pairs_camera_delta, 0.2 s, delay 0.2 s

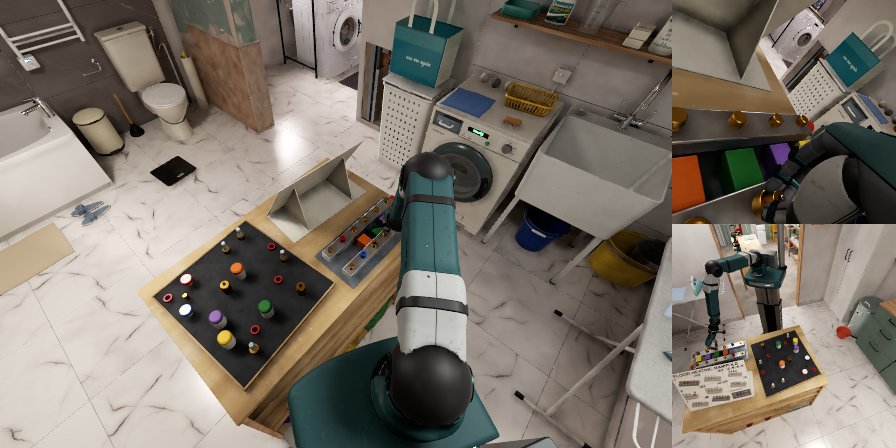R 194 24 1158, 0 61 79, 14 -78 61, 6, tips 15 36 124, 24 56 125, 6 57 125. Base. Head -18 52. Camera 1001, 0 -62 -79

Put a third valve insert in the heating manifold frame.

position x=+0 y=+1 z=+1 rotation rx=-0.1 ry=+0.0 rz=+0.0 grip=+8 thumb thumb_x=+0 thumb_y=-5 thumb_z=+0 index index_x=+0 index_y=+5 index_z=+0 middle middle_x=+0 middle_y=+5 middle_z=+0 | base forward=+0 left=+0 turn_left=+0.0
